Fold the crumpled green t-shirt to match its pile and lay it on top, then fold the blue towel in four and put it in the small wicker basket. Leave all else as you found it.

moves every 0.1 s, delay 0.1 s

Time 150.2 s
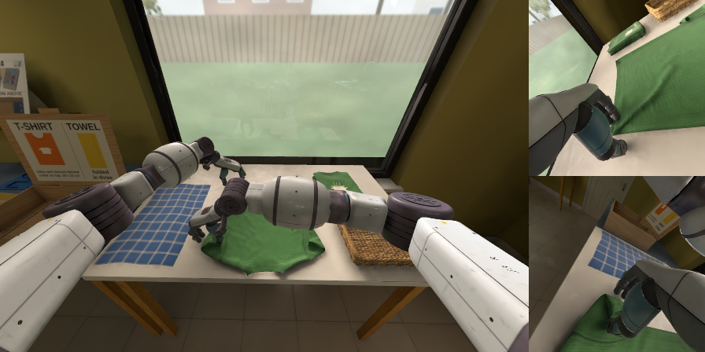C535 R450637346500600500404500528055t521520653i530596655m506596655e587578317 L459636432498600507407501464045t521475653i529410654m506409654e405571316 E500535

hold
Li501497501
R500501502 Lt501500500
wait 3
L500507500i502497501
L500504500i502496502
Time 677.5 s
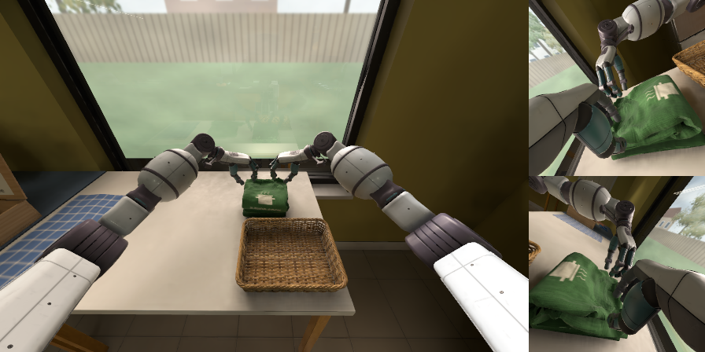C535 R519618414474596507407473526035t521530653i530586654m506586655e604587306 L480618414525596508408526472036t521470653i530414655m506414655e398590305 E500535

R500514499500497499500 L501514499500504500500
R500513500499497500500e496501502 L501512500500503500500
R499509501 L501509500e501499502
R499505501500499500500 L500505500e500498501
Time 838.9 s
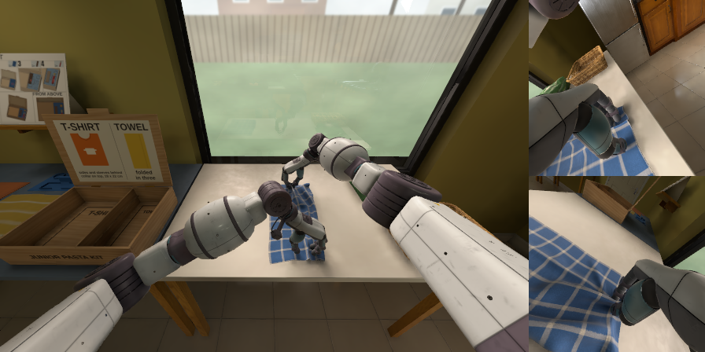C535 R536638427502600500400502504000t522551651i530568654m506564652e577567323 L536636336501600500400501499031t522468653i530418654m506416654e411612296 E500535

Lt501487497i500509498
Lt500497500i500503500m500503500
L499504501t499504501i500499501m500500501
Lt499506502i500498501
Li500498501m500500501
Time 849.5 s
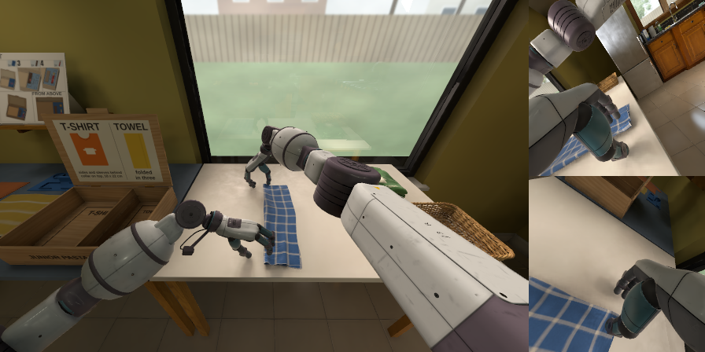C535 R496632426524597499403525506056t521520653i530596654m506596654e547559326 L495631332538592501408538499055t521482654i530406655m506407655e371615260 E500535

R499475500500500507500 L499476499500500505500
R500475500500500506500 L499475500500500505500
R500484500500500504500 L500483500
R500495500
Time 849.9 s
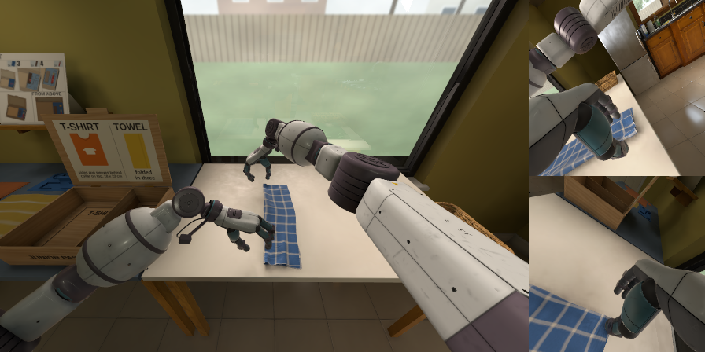C535 R495621426515599499401515506056t521520653i530596654m506596654e556556327 L494620332531595500405531499051t521478654i530406655m506407655e369609267 E500535

hold
hold
R503497498500503500500t500499500i500502500m500502500 L497497500500500501500
R506494495501507501500t500496500i500504500m500504500 L494493499500500502500
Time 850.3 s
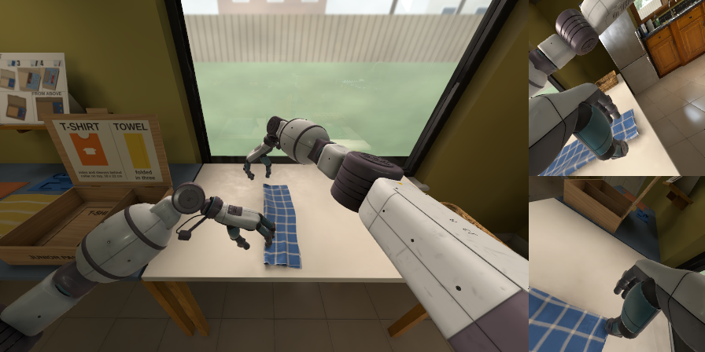C535 R495621426514599499401514507056t521520653i530596654m506596654e558556326 L494620331531595500405531499051t522478654i530406655m506407655e369609267 E500535

R511491492501510502500 L490488499500500503500
R513490489500513502500e548499493 L488486498500500504500
R513489488500515503500e549497492 L486485498500500504500
R511490487501515503500 L486485498500500504500
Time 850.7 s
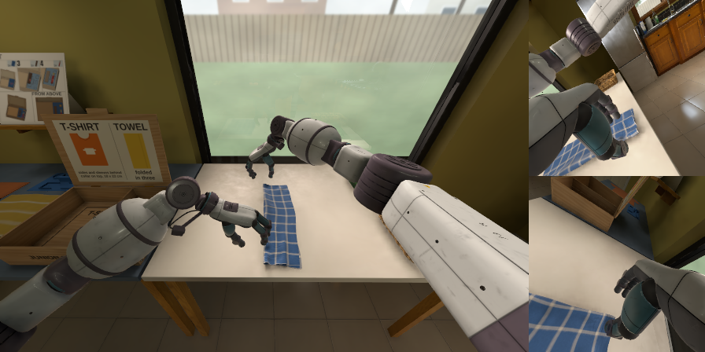C535 R499617422512599498404512524063t521516653i530600654m506600654e578556324 L489615331526597500403526499051t522478654i530406655m506407655e366604268 E500535

R511493486501514503500 L486486498500501504500
R511492487500514503500 L487485500500500505500
R511494486500515503500 L487487500499500505500
R510496486501515503500 L487487499499500504500
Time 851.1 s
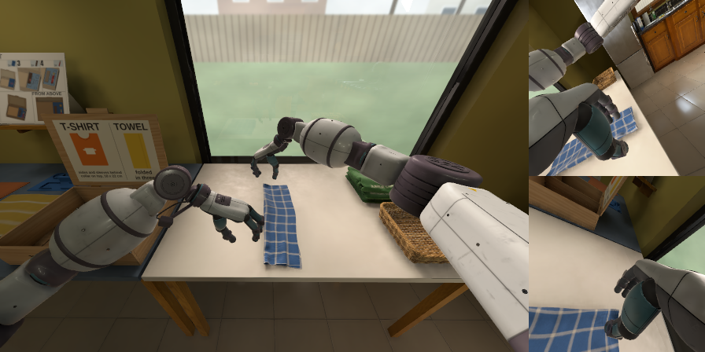C535 R503614417509600497410509542064t521516653i530600654m506600654e591556321 L483609330521598501402521499051t521478654i530406655m506407655e364600269 E500535

R509498485500514503500 L487488499500500504500
R508498485500514502500e526494489 L487489499500500504500
R507499484500514501500e523493490 L486489500500500503500
R507500483500514501500e523493489 L485489500500500503500
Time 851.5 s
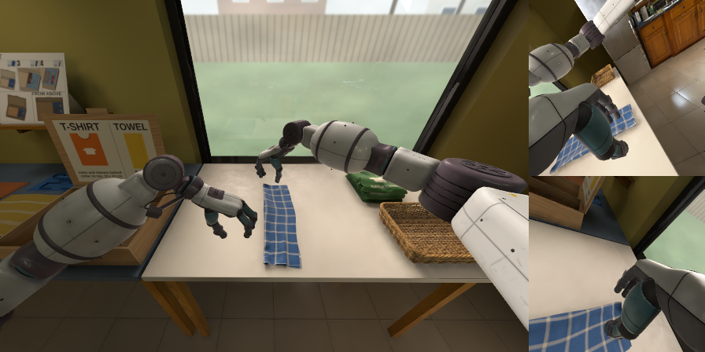C535 R507613410504600497423505563064t521516653i530600654m506600654e606554314 L477604330514599500401514499051t521478654i530406655m506407655e360594270 E500535

R507502482500515501500 L485490500
R508503481501515501500 L485489501500500502500
R507504480500515500500 L484489501
R507505479500515500500 L483489500499500502500
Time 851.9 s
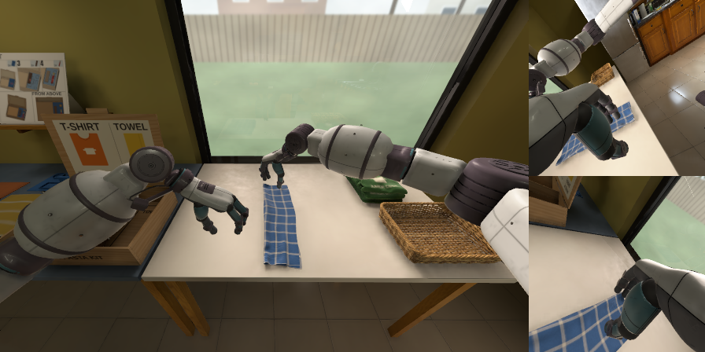C535 R511613402503600498439504579064t521516653i530600654m506600654e615552310 L470599330511599501401511499051t521478654i530406655m506407655e357590268 E500535

R506506479500514500500 L484490500499500502500
R506507479500514500500e512500492 L485491500500501502500
R506507481500515501500e510501493 L486492500500500502500
R505507481500515501500e508503494 L487492501500500502500
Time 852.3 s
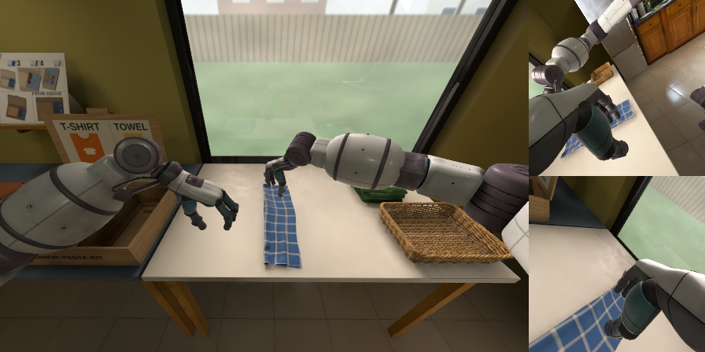C535 R513616393502600498458503591064t521516653i530600654m506600654e621553306 L463595330509600500400509499051t521478654i530406655m506407655e353586267 E500535

R505509482500515500500 L489493501
R504508484500514500500 L490494500500500502500
R503509486500514500500 L492496500
R503509487500514500500 L495497500500500502500
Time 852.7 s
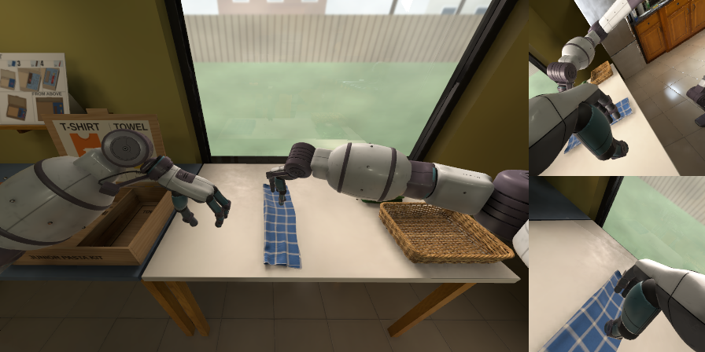C535 R515619385500600498479502598064t521516653i530600654m506600654e623556304 L458592330506600501400506499051t521478654i530406655m506407655e352583266 E500535

R502511489500510499500 L496498500
R501512491500506499500 L497498500
R501514492500504500500e499504500 L498499500
R501515493500504500500 L498499500
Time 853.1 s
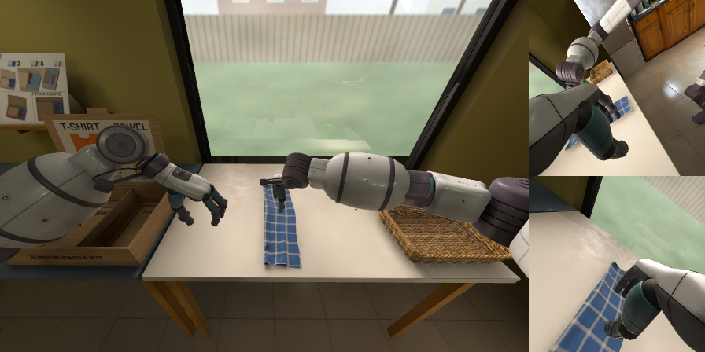C535 R516624381500600499493501600064t521516653i530600654m506600654e622559304 L456591330505600501400505499051t521478654i530406655m506407655e351582266 E500535

R502516493500504500500 Le498496499
R501517494500504500500 L499499500
R501515496500504500500
R500512497500503499500
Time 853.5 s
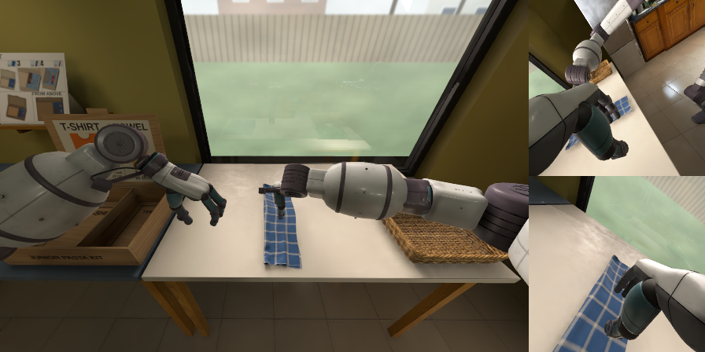C535 R517630379500600499498501600064t521516653i530600654m506600654e622562303 L456591330505600501400505499051t521478654i530406655m506407655e351581265 E500535

hold
R499502500500500500500
R500500500
hold
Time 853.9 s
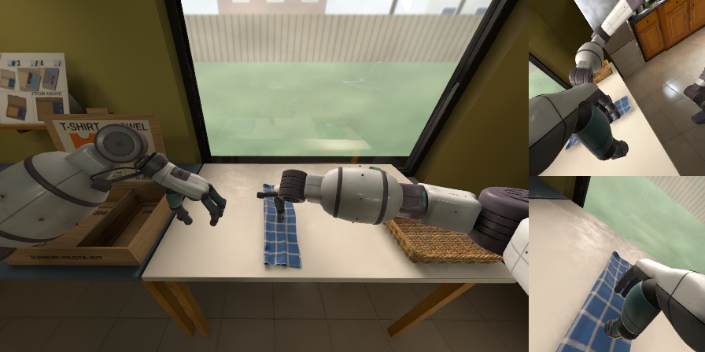C535 R517633378500600499501501600064t521516653i530600654m506600654e622564303 L456591330505600500400505499051t521478654i530406655m506407655e351581265 E500535

hold
hold
R500501500
R500503501
R500505501
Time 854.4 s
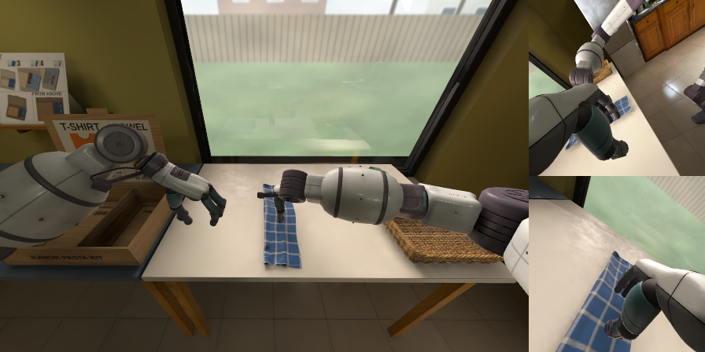C535 R517633378500600499501501600064t521516653i530600654m506600654e622564303 L456591330505600500400505499051t521478654i530406655m506407655e351581265 E500535

R500507501
R500507501501500500500
R500507500
R500505500
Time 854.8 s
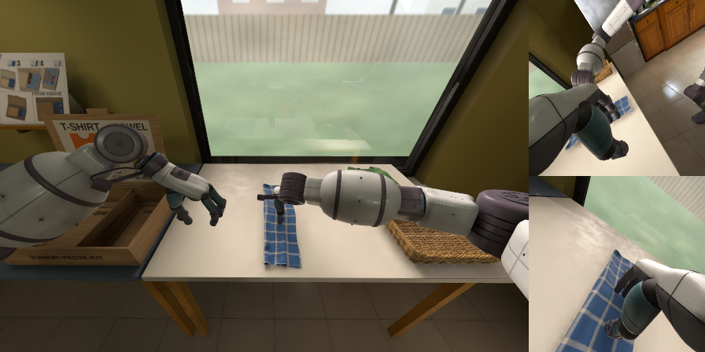C535 R517636378500600500501500600064t521516653i530600654m506600654e621566303 L456591330505600500400505499051t521478654i530406655m506407655e351581265 E500535

R500504501
hold
hold
R500503500
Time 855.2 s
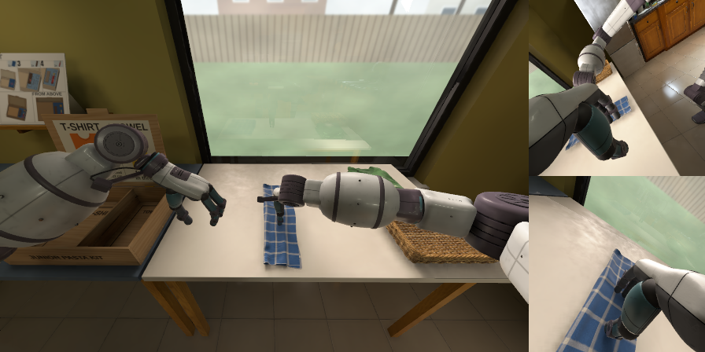C535 R517638379500600500501500600064t521515653i530600654m506600654e621566303 L456591330505600501400505499051t521478654i530406655m506407655e351582265 E500535

R500505500
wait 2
Rt501501500m500501500
Ri500501501
Rt501504500i500499500m500499500
Rt501507500i500495500m500495500
Rt500510500i500492500m500491500
Rt500512500i500489500m500489500
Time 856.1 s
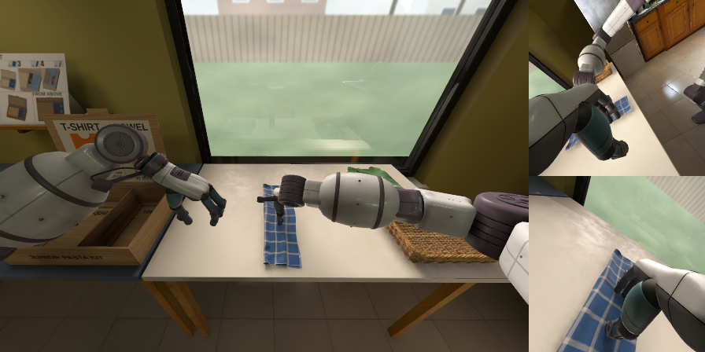C535 R517638379500600500501500600060t521517653i530598654m506597654e621566303 L456591330505600501400505499051t521478654i530406655m506407655e351582266 E500535

Rt500502500i500498500m500498500
Rt501509499i500494499m500498500
Rt502519497i500488498m500495499
Rt503526495i500483497m500492498
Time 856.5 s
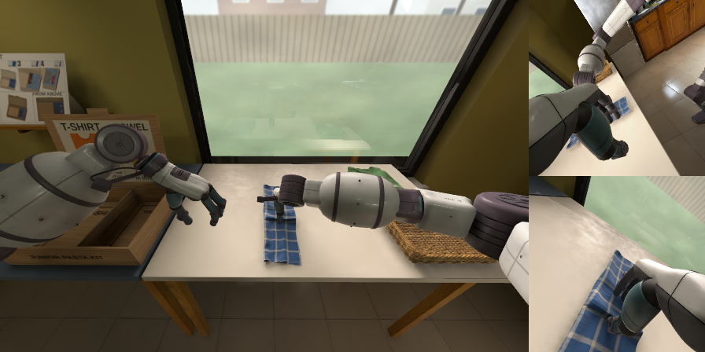C535 R516638379500600500501500600045t521525653i530590654m506591654e621567303 L456591330505600501400505499051t521478654i530406655m506407655e351582266 E500535

Rt502523495i500485497m500491498
Ri500489498m500492499
Rt500502500i500496500
Rt499495502i500500501m500498501
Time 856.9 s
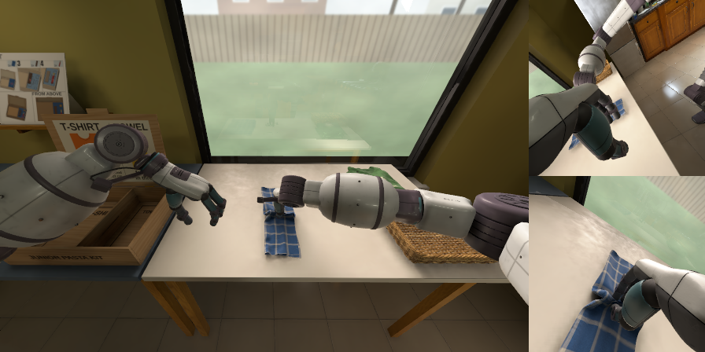C535 R517638379500600500501500600007t523549648i530574652m506580652e621567303 L456591330505600500400505499051t521478654i530406655m506407655e351581265 E500535

Rt499493503i500502502
Rt499493503i500503502m500500502
Rt499494502
hold
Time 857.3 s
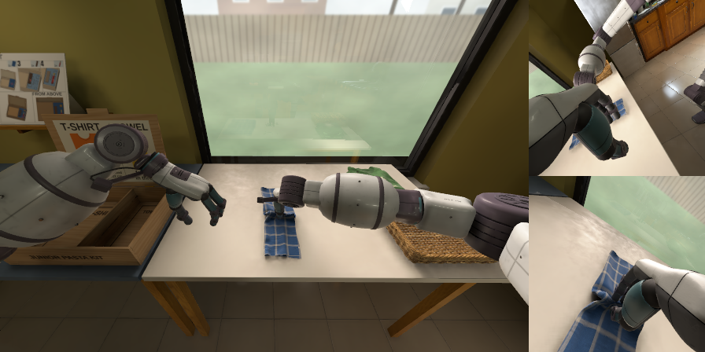C535 R517638379500600501501499600012t522544651i530574653m506579653e621567303 L456591330505600501400505499051t521478654i530406655m506407655e351581266 E500535

Rm500499501
Rt500497502
Rt500498501m500499500
Rt501507499i500496499m500497499
Rt502516495i500489497m500494498
Rt502521493i500486495m500492497
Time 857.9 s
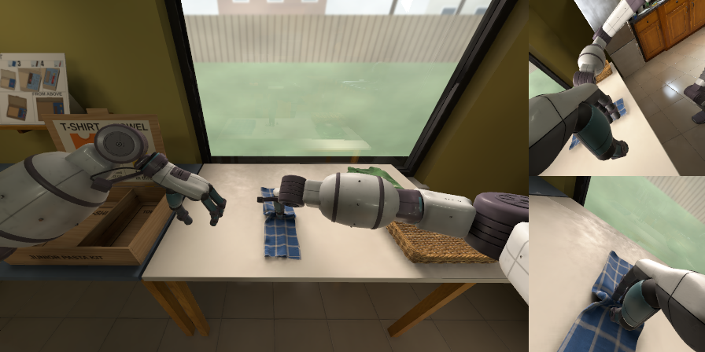C535 R517638379500600500501500600007t522546651i530572653m506575653e621567303 L456591330505600501400505499051t521478654i530406655m506407655e351582266 E500535

Ri500489496
Rt501515495i500490497m501494499
Rm501495499
Rt502516494i499489496m501494498
Rt501517494i499488496m500493498
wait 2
Rt502518493i500487495m500493497
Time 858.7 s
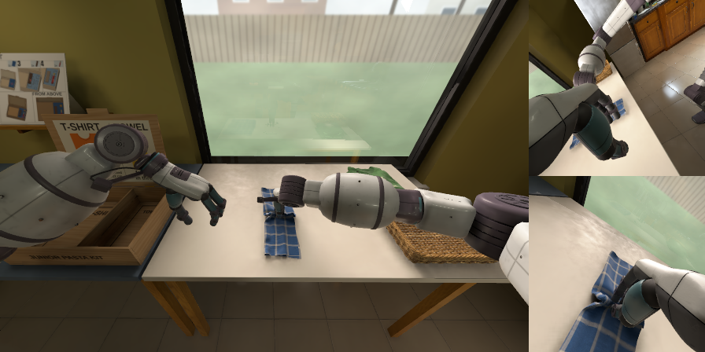C535 R517638379500600501501499600002t522549651i530570653m506572653e621567303 L456591330505600501400505499051t521478654i530406655m506407655e351582266 E500535

Rt502519493
hold
R501502499
R501499499i499486495
R500495500e501494501
R500490500m501493498e501491502
R500486500m501492498
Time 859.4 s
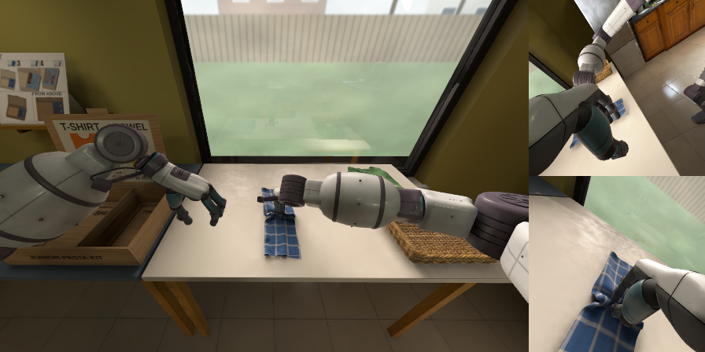C535 R517636378500600500501500600001t523549651i529570654m505571653e621565303 L456591330505600500400505499051t521478654i530406655m506407655e351581265 E500535

R500484500t502520492
R500483500i500485495
R500482500
R500480500t502521492i500485494
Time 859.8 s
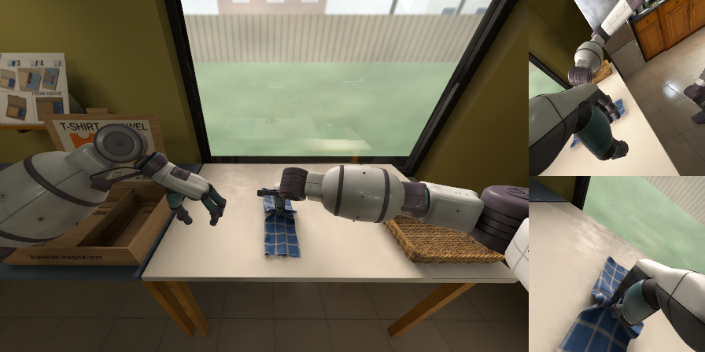C535 R517630378500600500501500600001t523548652i529569654m506570654e622562303 L456590330505600500400505499051t521478654i530406655m506407655e351581265 E500535

R500479500i499485494m500492497e501488502
R500482500e501488502
R500486500m500492496
R500493500t502523491
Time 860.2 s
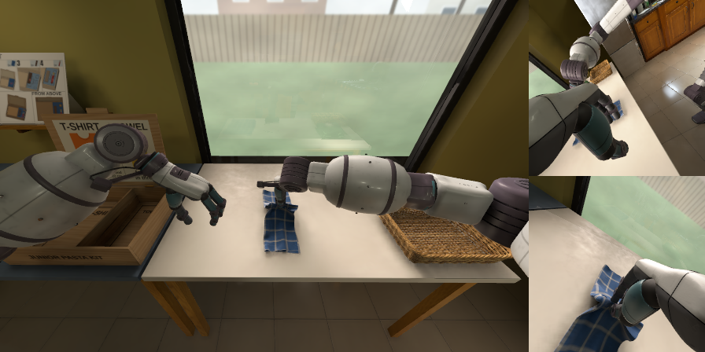C535 R517621378500600500501500600001t522548652i529569654m506569654e623557304 L456590330505600500400505499051t521478654i530406655m506407655e351581265 E500535

R500498500
hold
Ri500484494
R500499500
R500493500
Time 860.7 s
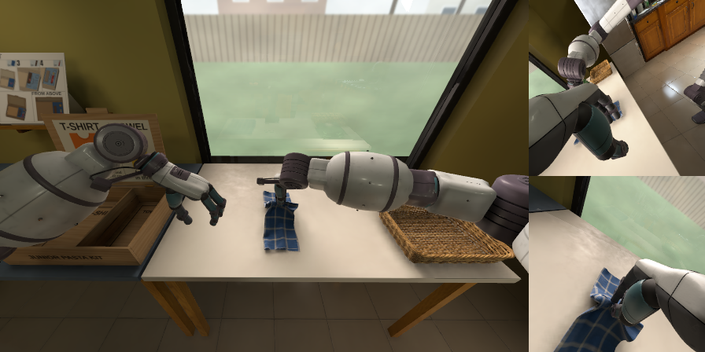C535 R517620378500600500501500600001t522548652i529569654m505569654e623557304 L456590330505600500400505499051t521478654i530406655m506407655e351581265 E500535

R500484500
R500474500
R500468500e500484502
R500466500e501481502
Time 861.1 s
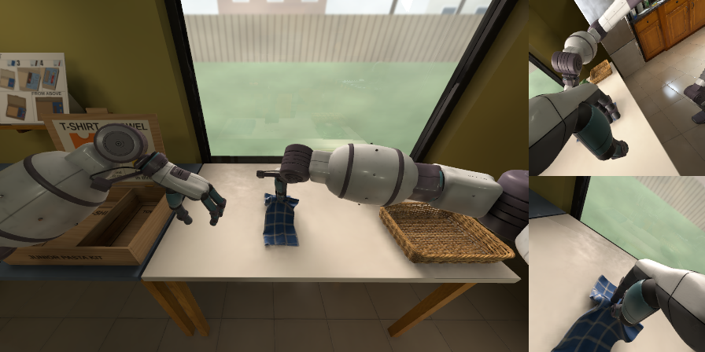C535 R517611378500600500501500600001t522548652i530569654m505569654e623554304 L456590330505600500400505499051t521478654i530406655m506407655e351581265 E500535

R500467500e500482502
R501469499e500486501
R501470500e500485501
R501473499e500486501
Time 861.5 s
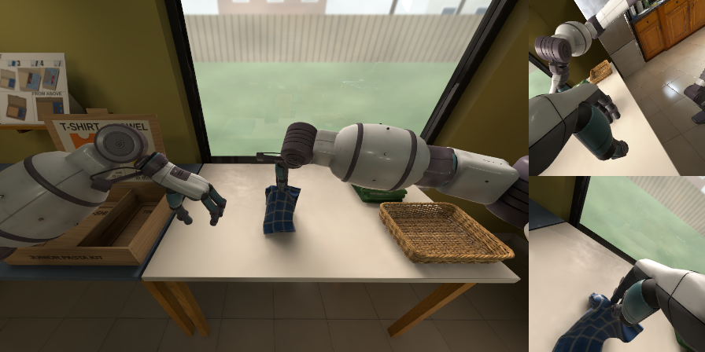C535 R517598378500600500501500600001t522548652i530569654m505569654e624547305 L456591330505600500400505499051t521478654i530406655m506407655e351582265 E500535

R500474499e500487501
R500477500
R501480500
R501482499500497500500
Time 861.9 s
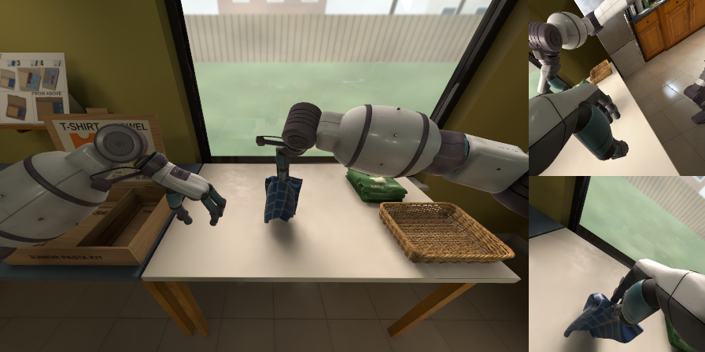C535 R517587378500600500501500600001t522548652i530569654m505569654e624542305 L456590330505600500400505499051t521478654i530406655m506407655e351581265 E500535

R501485499500494500500
R503487498500491500500 L500500500
R504487498500489500500
R505487497500488500500
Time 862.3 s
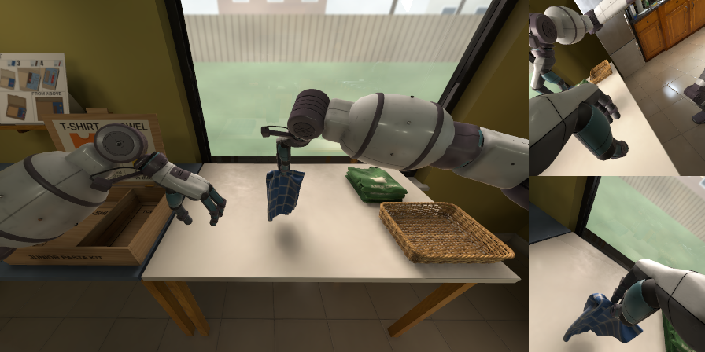C535 R518580377500600500488500599001t523548652i530569654m505569654e627539303 L456590330505600500400505499051t521478654i530406655m506407655e351581265 E500535

R507488496500488500500e514494489
R508489496500487500500e513493489
R508490495500487500500
R510491495500488500500
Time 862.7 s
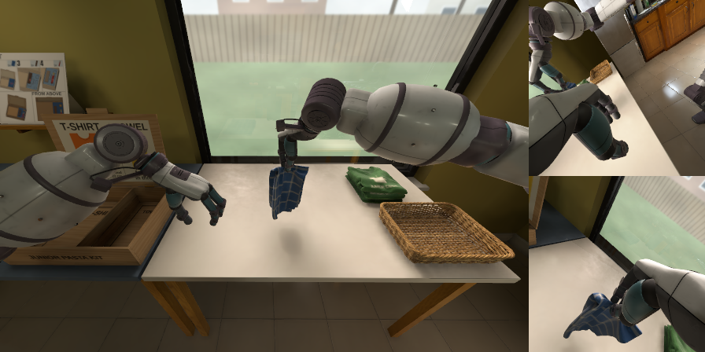C535 R521575375501600500470500595001t523548652i530569654m505569654e632537298 L456591330505600500400505499051t521478654i530406655m506407655e351581265 E500535

R510491495500488501500
R511491495499488501500
R511492494499488500500
R511492494500488500500
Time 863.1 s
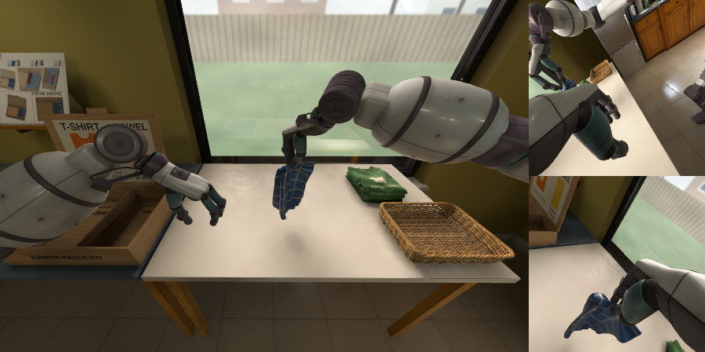C535 R526571373500600500453500588001t523548652i530569654m505569654e637537293 L456591330505600500400505499051t521478654i530406655m506407655e351581265 E500535

R511493494500488500500
R512495494500488500500
R511495494500488500500m501492497
R510495494499488500500
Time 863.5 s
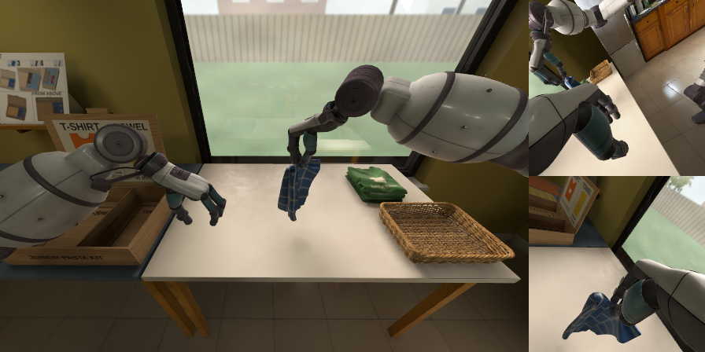C535 R530569371500600501439500579001t523548652i530569654m505569654e641537290 L456591330505600500400505499051t521478654i530406655m506407655e351581265 E500535

R510495494499488500500e507498492
R510496494500488500500
R510496495500488500500
R509498494499488500500
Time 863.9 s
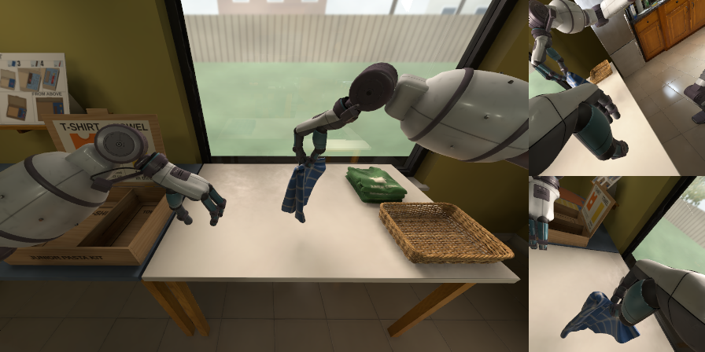C535 R534567368500600501426500567000t524548652i530569654m506568654e644538286 L456591330505600500400505499051t521478654i530406655m506407655e351581265 E500535

R509497495499488500500
R510498495500488500500
R510498494500488500500
R510497493499488500500
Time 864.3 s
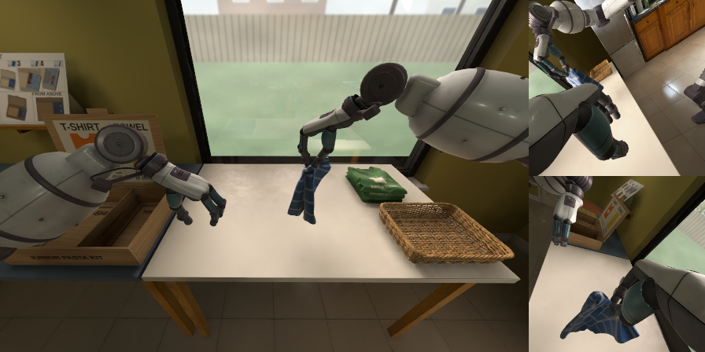C535 R539566365500600501415500552000t524548652i530569654m506568654e646539284 L456591330505600500400505499051t521478654i530406655m506407655e351582265 E500535

R510497494499488500500
R510498494500489500500
R510498494500489500500e504499495
R510498493499488500500
